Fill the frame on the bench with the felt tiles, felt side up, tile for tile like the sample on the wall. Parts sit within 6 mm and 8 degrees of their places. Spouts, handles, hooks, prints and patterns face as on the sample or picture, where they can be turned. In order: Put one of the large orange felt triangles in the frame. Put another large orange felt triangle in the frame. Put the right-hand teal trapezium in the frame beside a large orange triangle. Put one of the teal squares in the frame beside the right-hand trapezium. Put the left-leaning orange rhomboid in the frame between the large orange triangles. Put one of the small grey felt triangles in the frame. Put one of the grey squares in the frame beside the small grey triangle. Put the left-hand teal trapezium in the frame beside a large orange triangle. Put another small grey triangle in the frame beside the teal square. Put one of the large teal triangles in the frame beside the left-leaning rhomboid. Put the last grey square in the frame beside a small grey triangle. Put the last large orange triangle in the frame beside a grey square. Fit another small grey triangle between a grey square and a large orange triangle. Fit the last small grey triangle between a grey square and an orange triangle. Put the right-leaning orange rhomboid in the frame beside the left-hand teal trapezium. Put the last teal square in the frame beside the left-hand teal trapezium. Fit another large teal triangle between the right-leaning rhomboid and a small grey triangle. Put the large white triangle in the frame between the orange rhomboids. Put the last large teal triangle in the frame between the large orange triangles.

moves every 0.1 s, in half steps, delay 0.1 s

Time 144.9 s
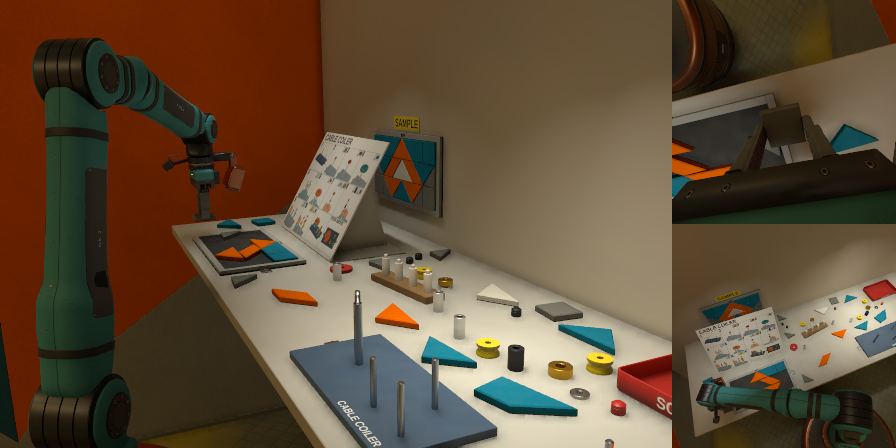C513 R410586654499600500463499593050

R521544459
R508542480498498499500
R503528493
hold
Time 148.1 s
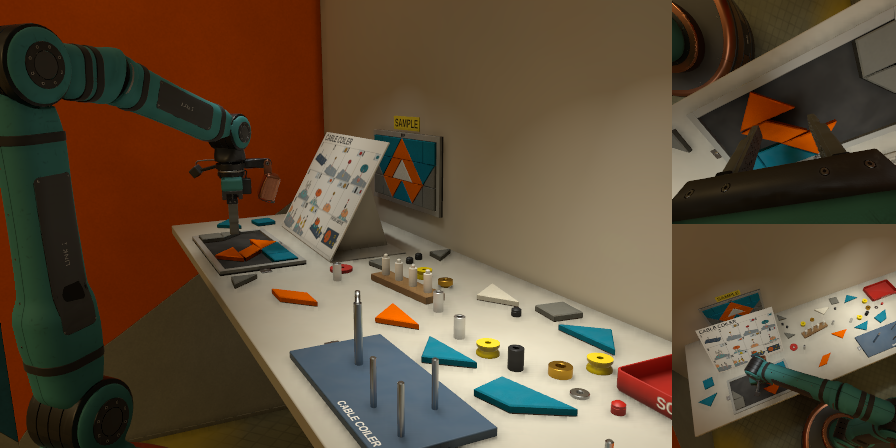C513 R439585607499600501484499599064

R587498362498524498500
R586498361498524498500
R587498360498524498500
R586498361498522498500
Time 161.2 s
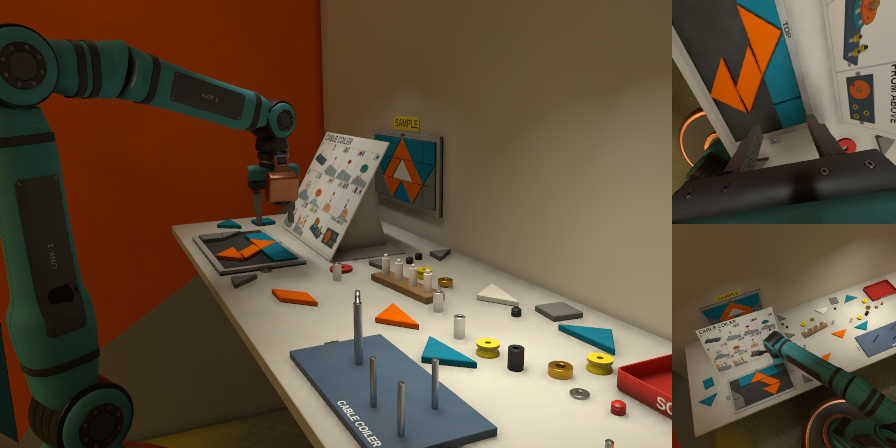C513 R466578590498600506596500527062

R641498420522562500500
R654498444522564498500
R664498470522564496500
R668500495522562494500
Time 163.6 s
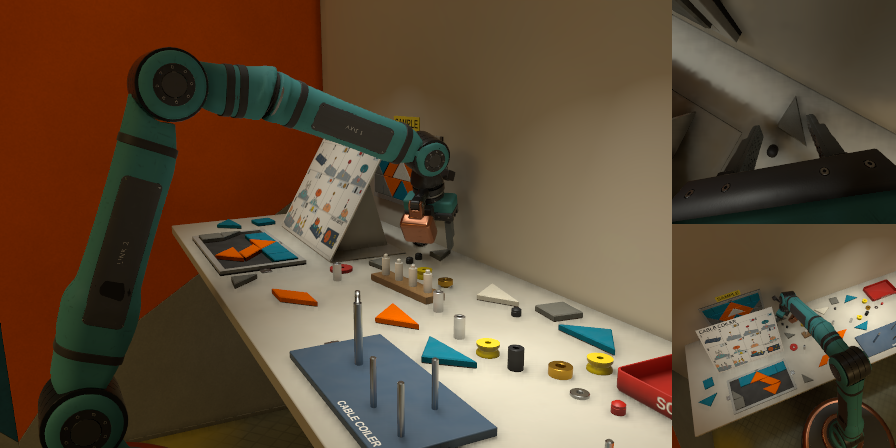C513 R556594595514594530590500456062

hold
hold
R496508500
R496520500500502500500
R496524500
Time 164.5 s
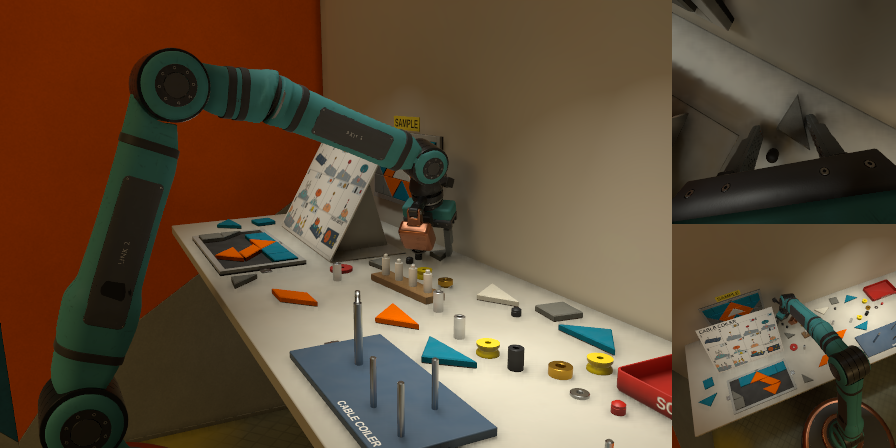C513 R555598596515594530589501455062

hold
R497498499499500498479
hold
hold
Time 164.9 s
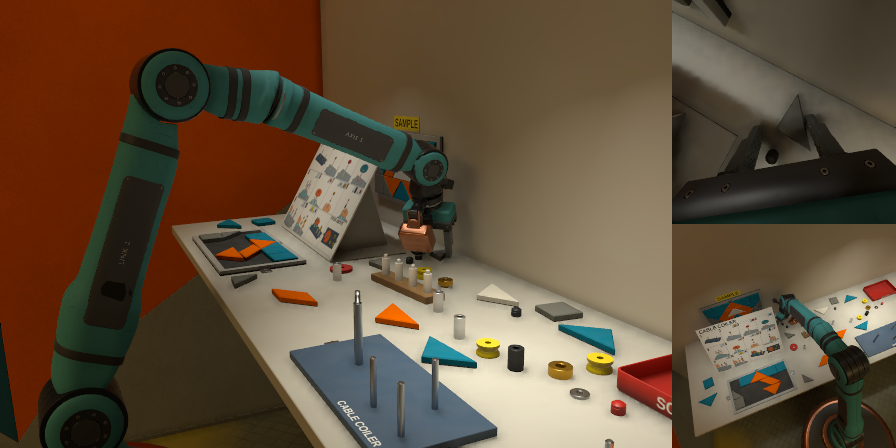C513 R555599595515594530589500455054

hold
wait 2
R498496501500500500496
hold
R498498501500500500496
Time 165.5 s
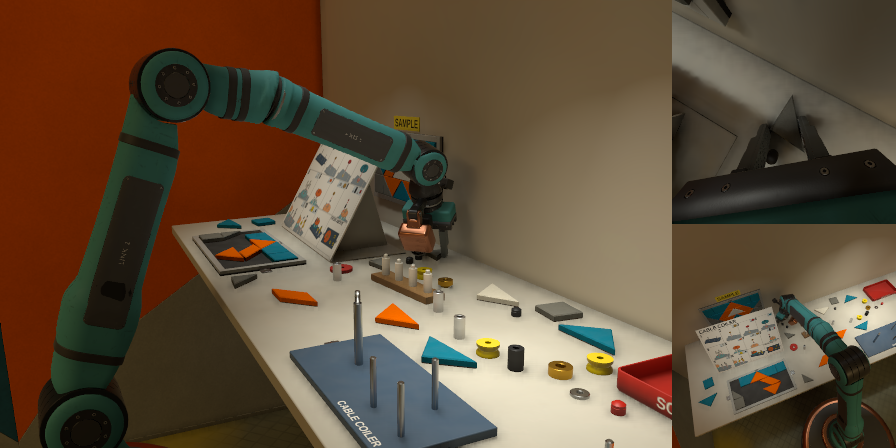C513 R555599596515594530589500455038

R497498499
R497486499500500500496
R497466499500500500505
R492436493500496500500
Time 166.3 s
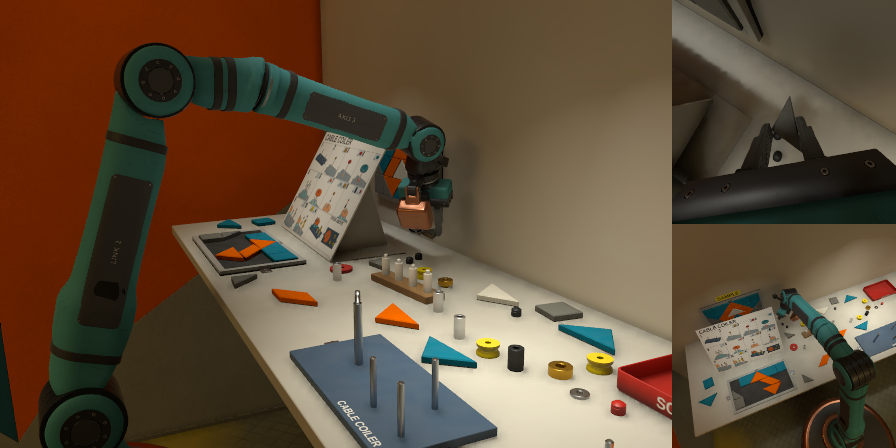C513 R550584592512594531593500464034

R368460419500434500505
R356484425500430500500
R347496433500430502500
R340500444500428502505
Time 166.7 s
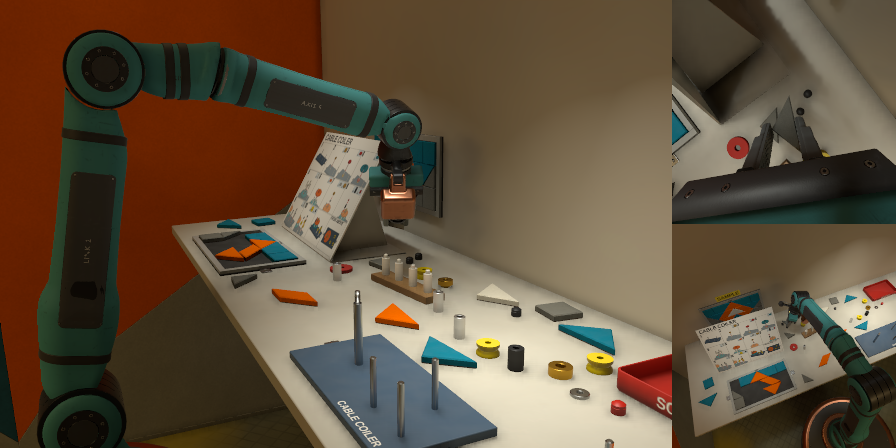C513 R528577578500594534600499501032

R334500457498428502500
R332500471498428500500
R332498486498428499505
R331498501500428500500
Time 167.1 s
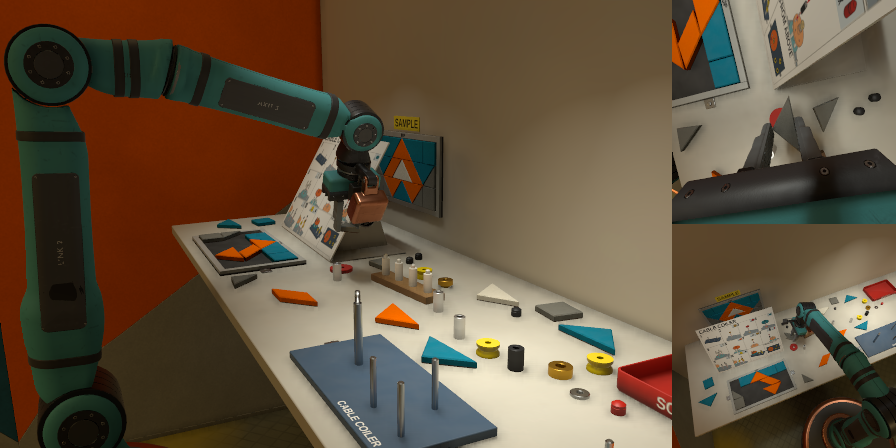C513 R501577571487594530591499542030

R334500514499428502500
R337504527499430502500
R340510538499430502500
R356532541501436501505
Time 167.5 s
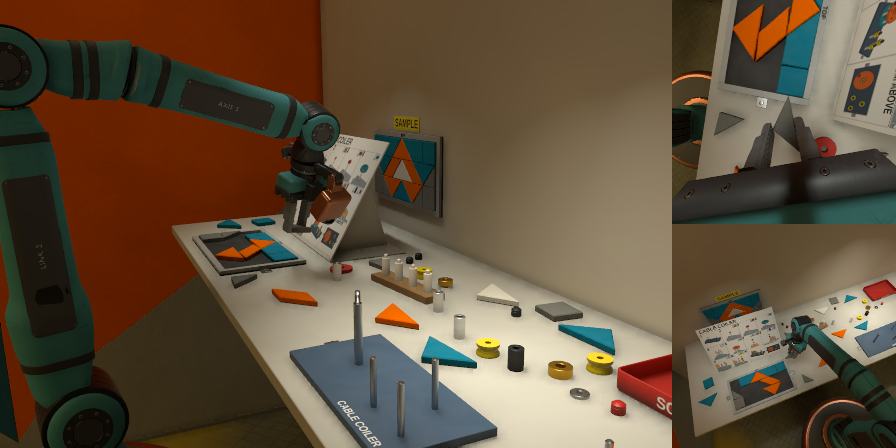C513 R473577574476594522566500576030

R383564538501446502500
R419580530501462502500
R456576519
R480554509500492500500
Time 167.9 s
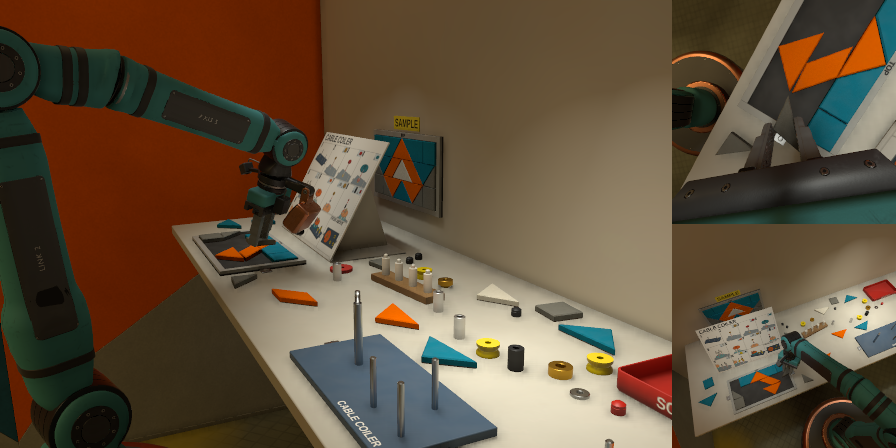C513 R454588580470594513540500592029

hold
hold
R499500498500500500500
hold
hold
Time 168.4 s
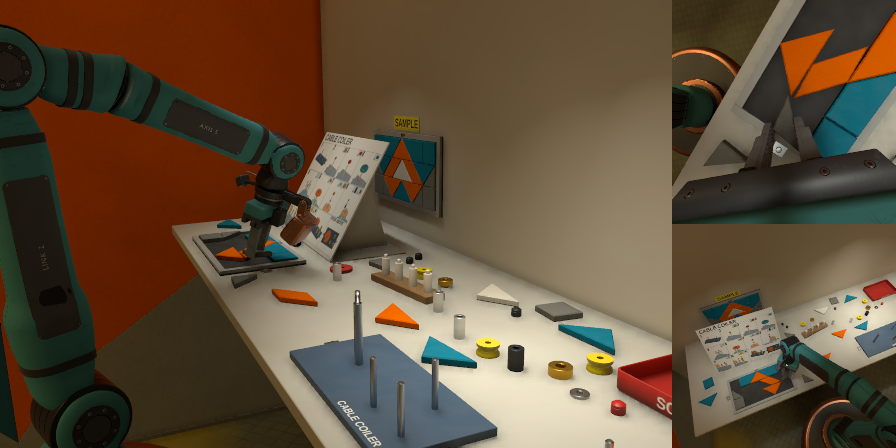C513 R453593581469594513538500592029

hold
hold
R499500498
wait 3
R500506500500496500500
R502512499500492500500
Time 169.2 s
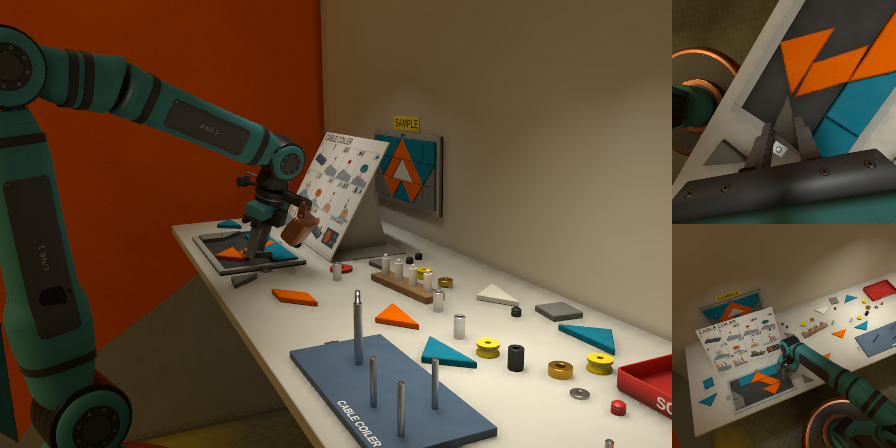C513 R453593581469594513538500592029

R502516499
R500514500
R500510500
R498506501500500500513
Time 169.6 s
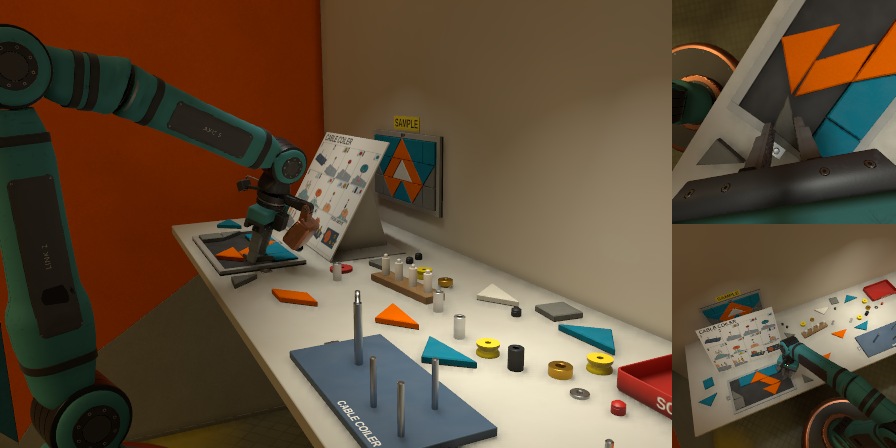C513 R453596581469594512535500594029

hold
hold
R499498498
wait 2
R499478498
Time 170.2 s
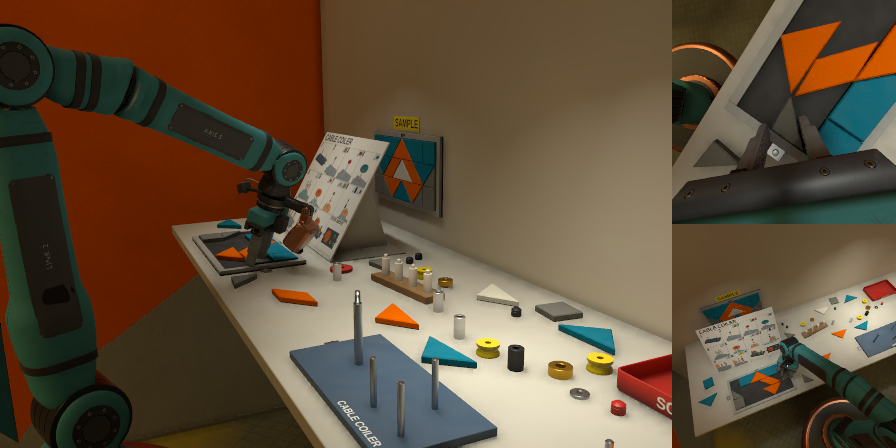C513 R453597581469594512535500594042

R500456496
R509436484501502497500
R520432467499504498460
R542448437499510496460
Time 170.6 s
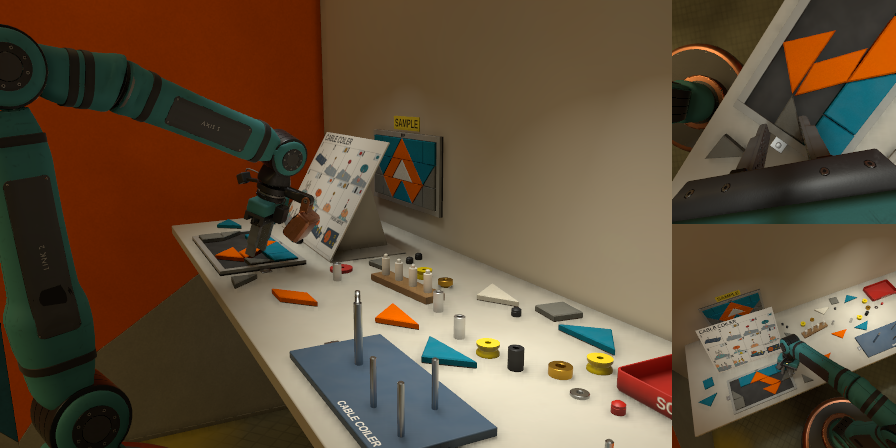C513 R454589580469594512536500593042

R563472407497516493460
R580490384496520491500
R588498372496522491500
R592500368493522490500
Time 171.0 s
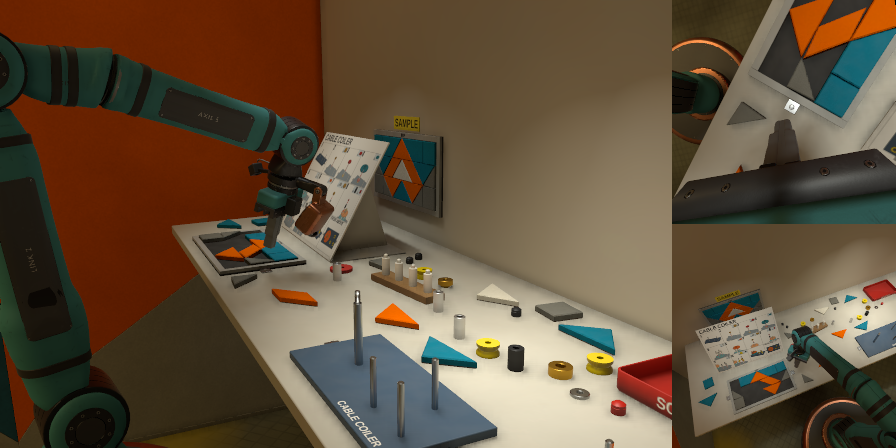C513 R465584564474596514544499590000

R591502366493522490500
R592502364492522490500
R591500364492522491500
R591500365491522489500
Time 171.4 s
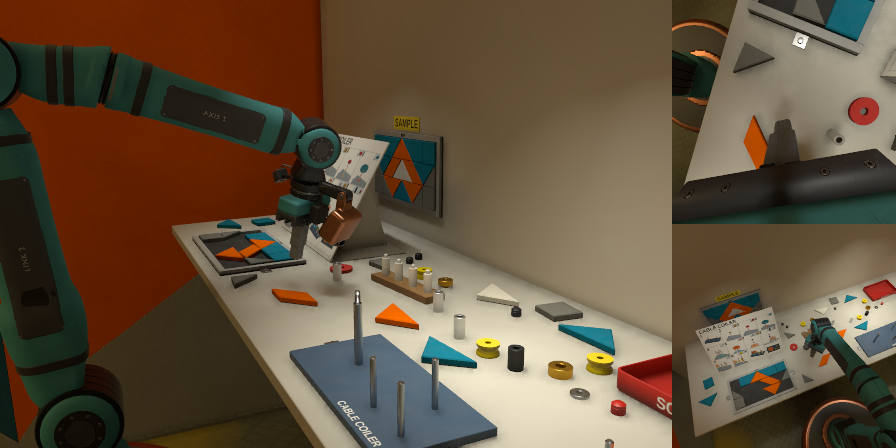C513 R481585542480597514556499583000

R592500366490522490500
R591502365490522490500
R592500365491522492500
R591500364491522492500
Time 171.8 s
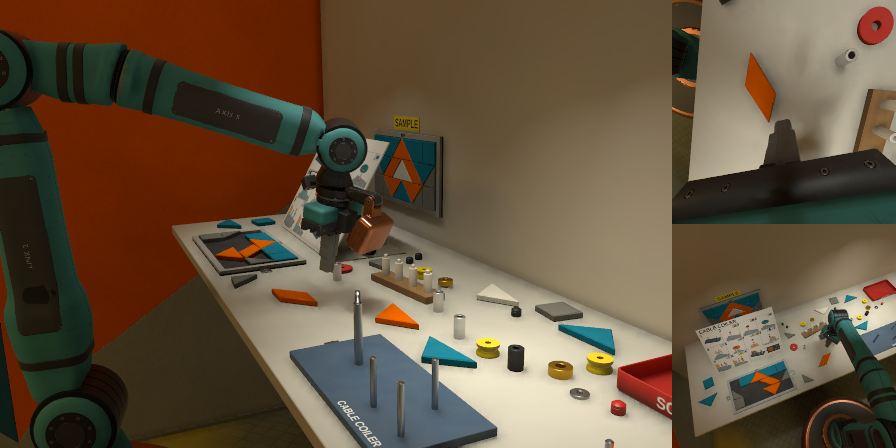C513 R497585519487598512566500575000

R592500364492522491500
R591500364490522490500
R592500364490522490500
R590500363490522493500
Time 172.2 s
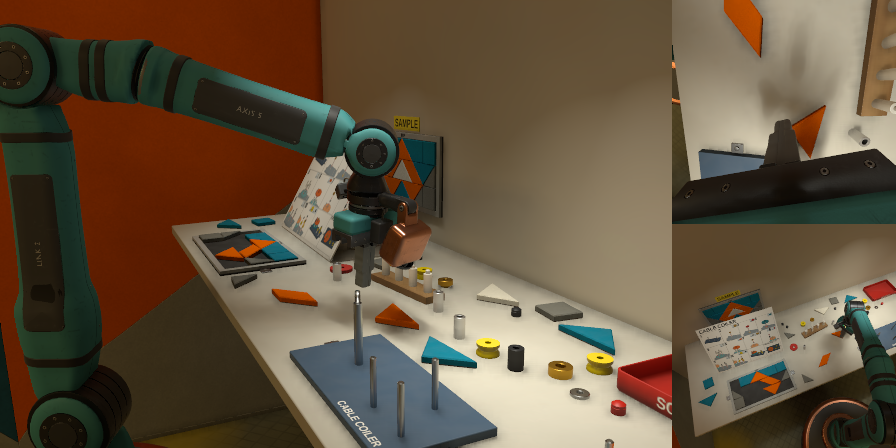C513 R513585496493599509576500565000

R590500364490522494500
R590500365489522494500
R586502372490522493500
R573516390490518493500
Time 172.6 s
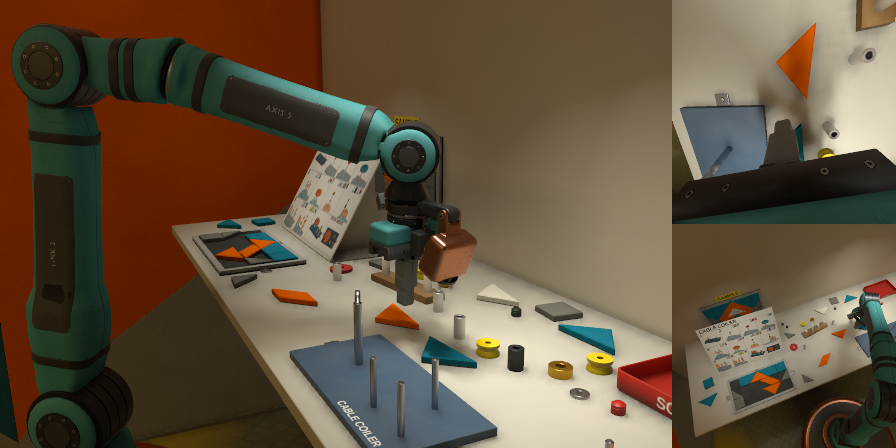C513 R528585473497600504584500555000

R556530415492514495500
R533542448495510497500
R518544473
R505532491498502499500
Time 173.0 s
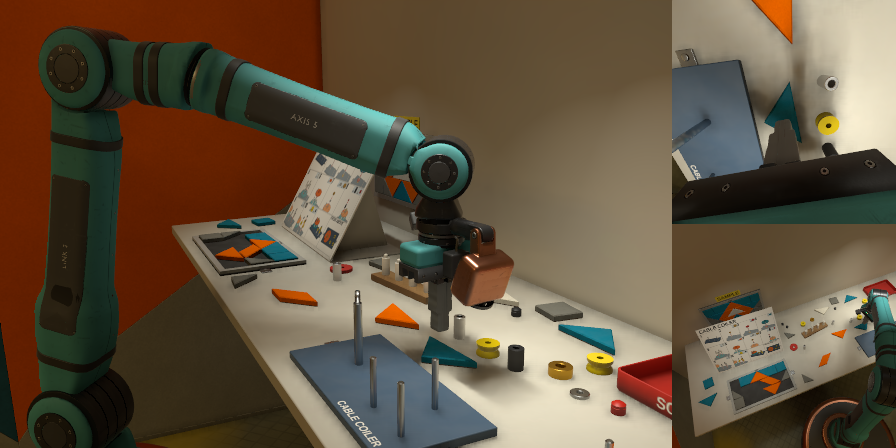C513 R538590459500600501588500548000

hold
hold
hold
R497498501
hold
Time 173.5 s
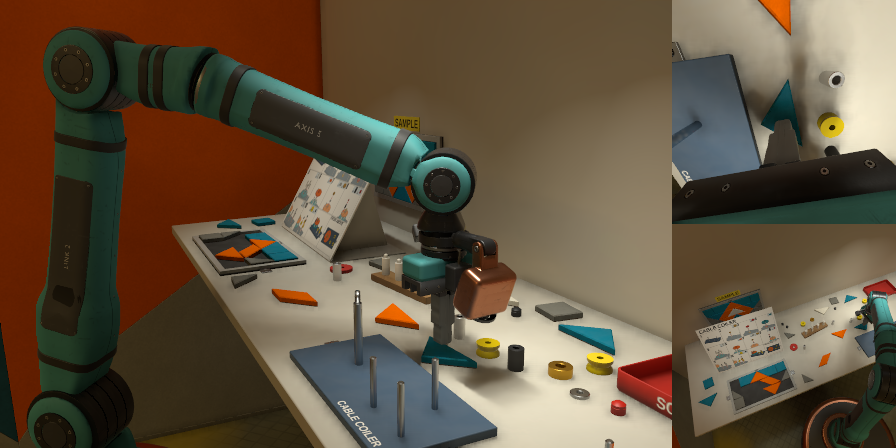C513 R538594458500600500588500547000

hold
R496498503
hold
hold
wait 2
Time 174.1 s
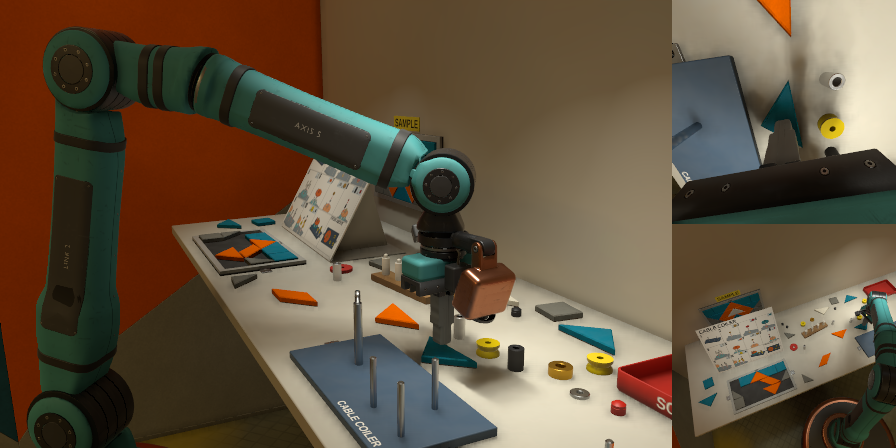C513 R538594459500600500588500547000

R496506500
R496516500
R496522500
R498520499
R498512499
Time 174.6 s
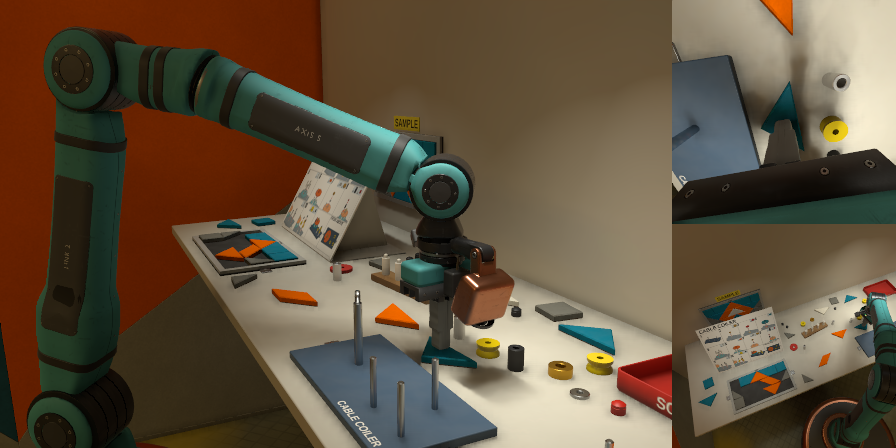C513 R537596459500600500588500547000

R499508502
R502506505
R506506510
R509502514
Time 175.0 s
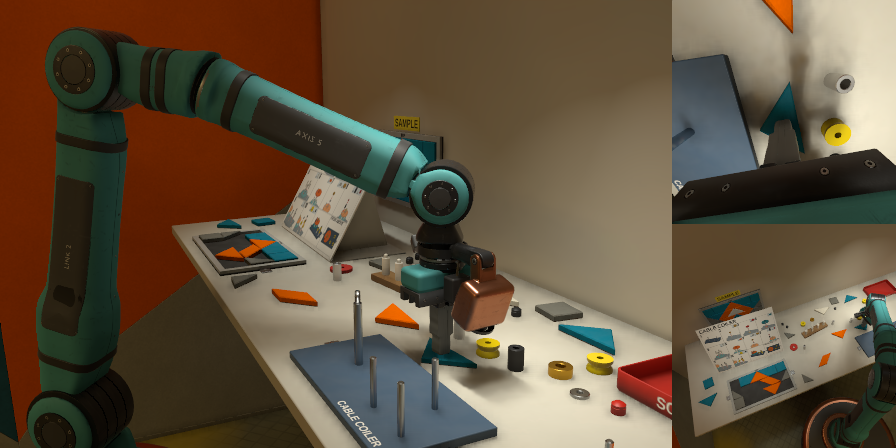C513 R538598459500600500588500547000

R510502515
R507494513
R502484505
R494478499
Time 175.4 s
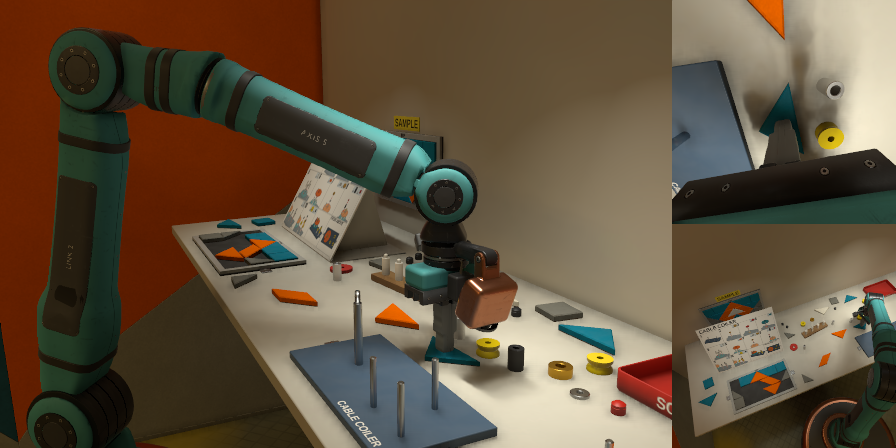C513 R539598461500600500588500547000

R489478494500500500540
R486484492500500500540
R486490492500500500540
R489492494501500498535
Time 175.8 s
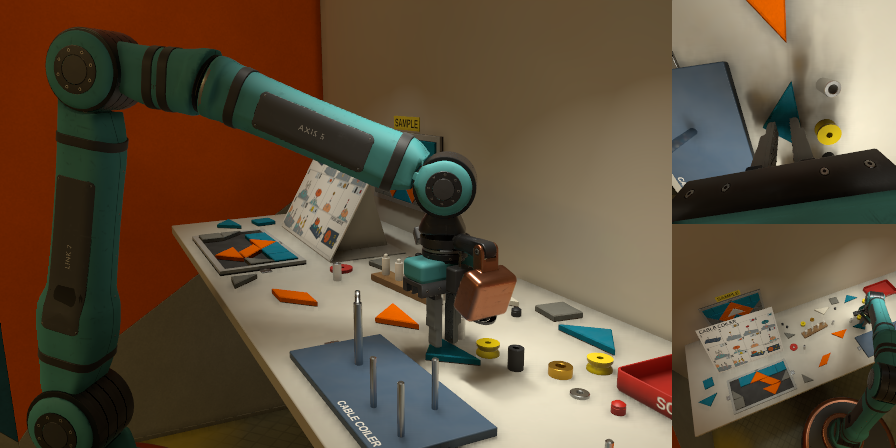C513 R538595460500600500588500547029

hold
hold
hold
R497508501
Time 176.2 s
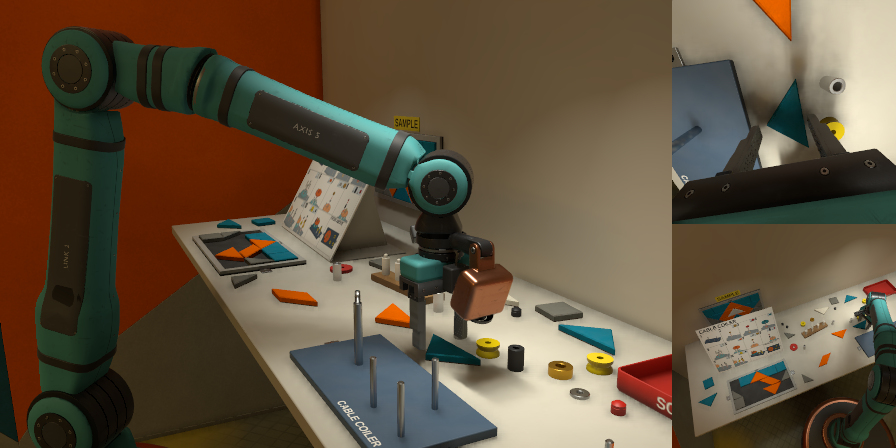C513 R537595460500600501588500547064

R499516502498500499496
R500522500
R500518500
R498512499500500500496
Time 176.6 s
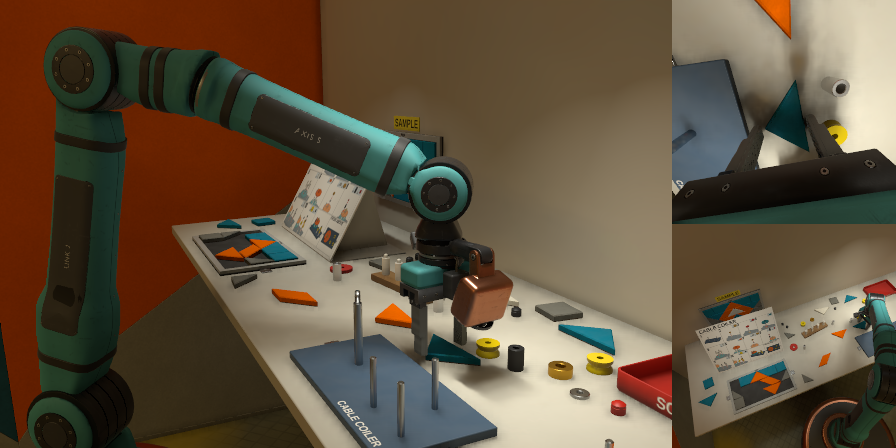C513 R538597460500600500588500547060

R497506501
R497502501500500500496
hold
R497500501500500500496
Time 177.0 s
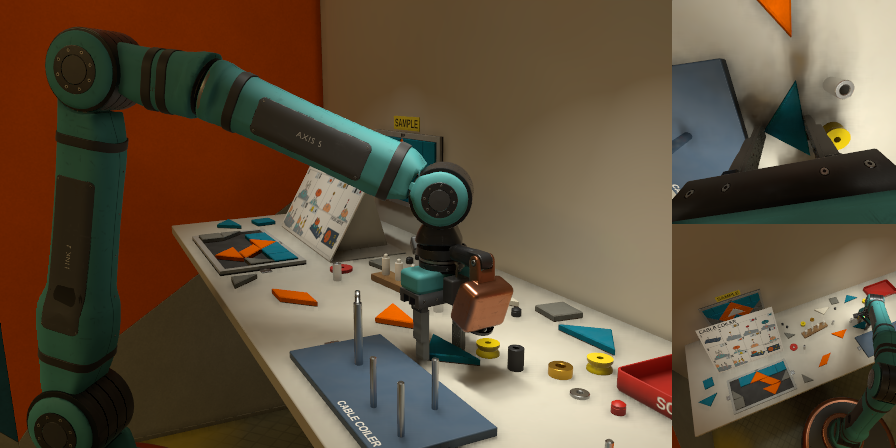C513 R538599460500600500588500547054

hold
R497498501500500500496
R497496501
R498480499500500500496
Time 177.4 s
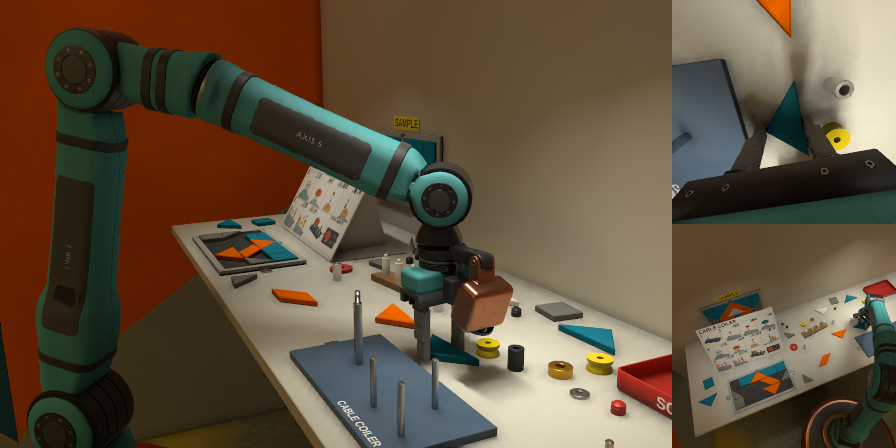C513 R538599460500600500588500547051

R496458500
R489432512500500500496
R477420531
R458434561500500500496
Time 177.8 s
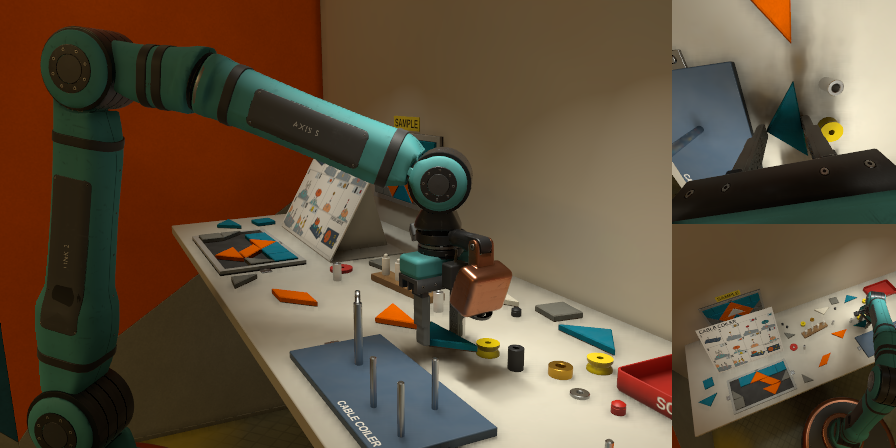C513 R537592461500600500588500547048

R437462591
R422484615500502500496
R417492626
R414496631502504501506
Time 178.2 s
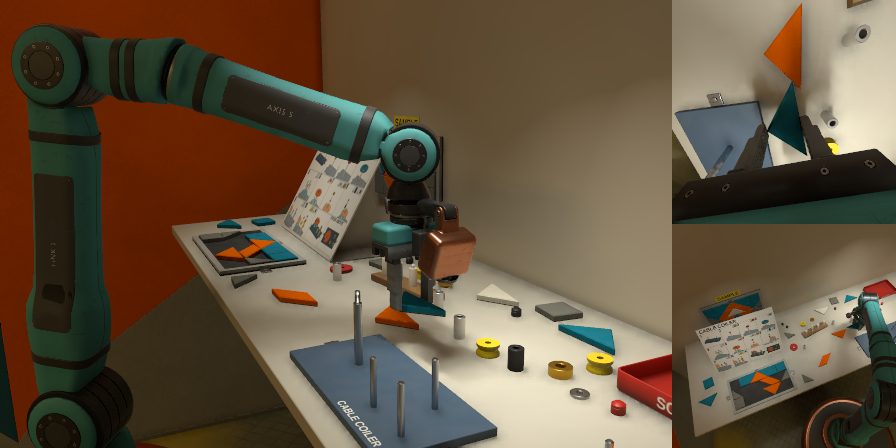C513 R527585476500600499588500547046

R413498631
R411498632502504501506
R410498631
R411498632502504501506
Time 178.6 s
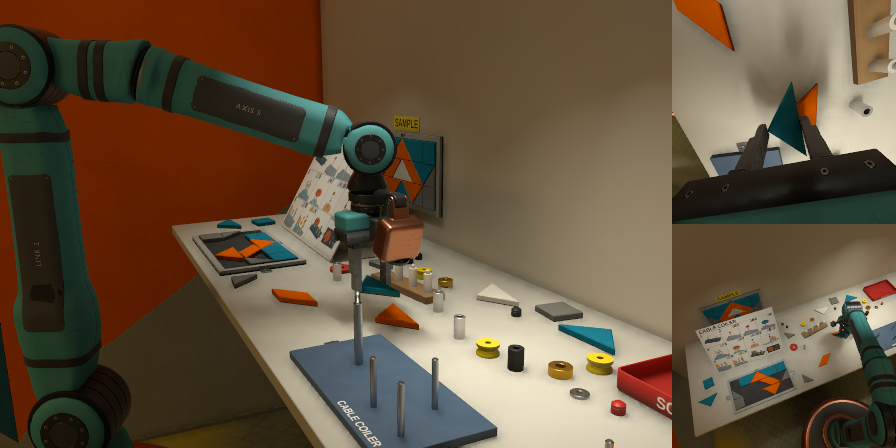C513 R512585499500600499589500545044

R411498632
R413498631
R413498633502502501506
R413498633
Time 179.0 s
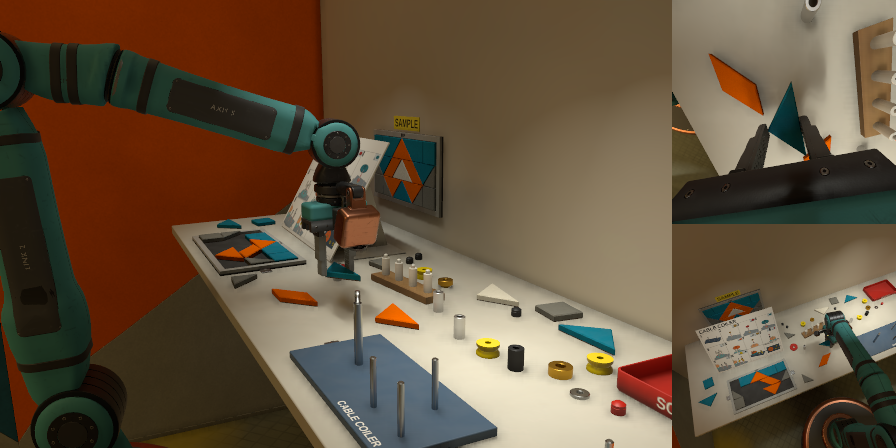C513 R497585521500600499590500544043

R413498634502504501500
R413498631
R414498632502504501506
R413498632
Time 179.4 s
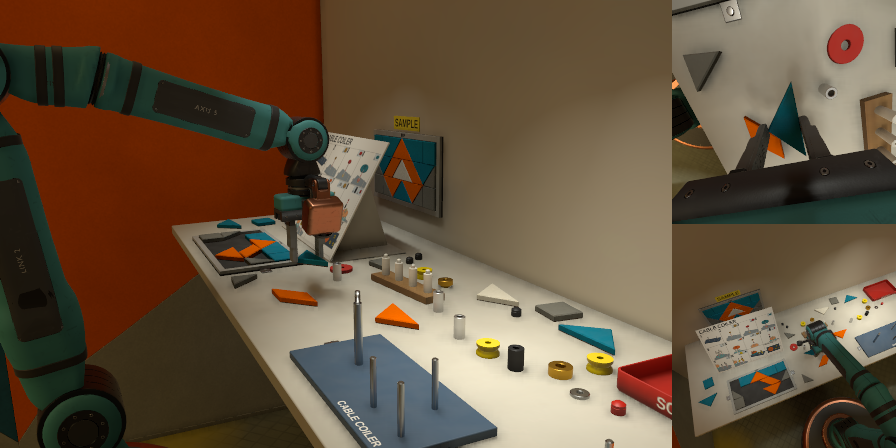C513 R483585544500600499591500542043

R411498633502502501500
R411498633502502501500
R412498632504504502500
R414498630
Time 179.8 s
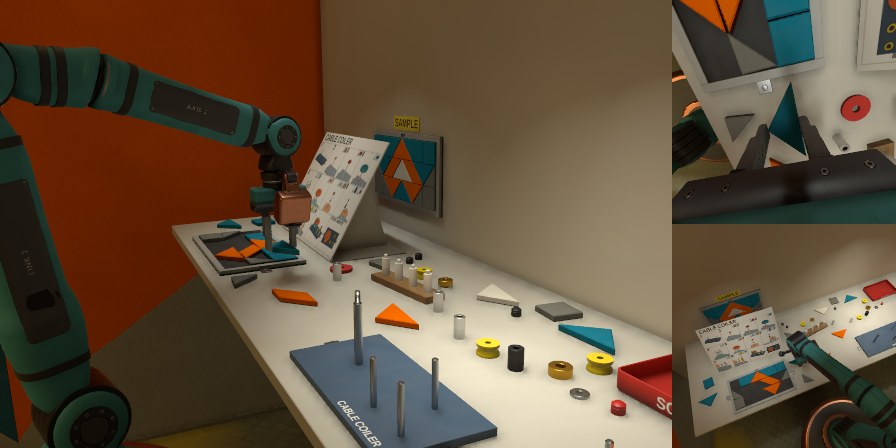C513 R468585567501600499591500540042

R417502625
R429512609502502501500
R445526583
R466538551
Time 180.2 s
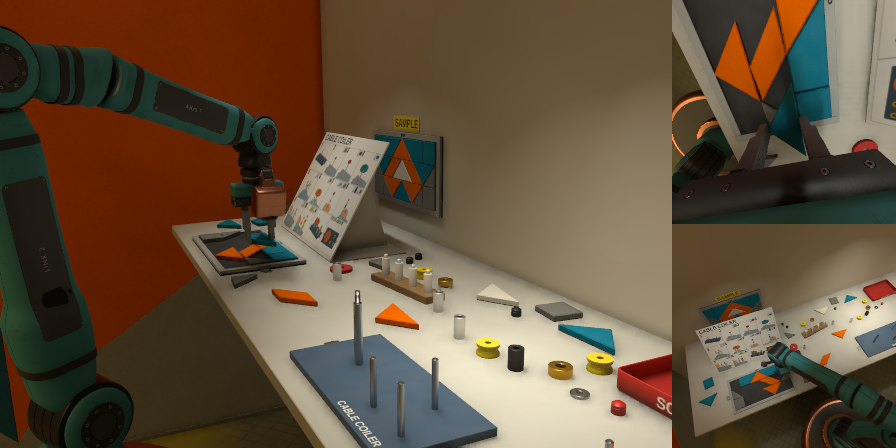C513 R455586587500600499592500539042

R484542524
R495530507
hold
hold
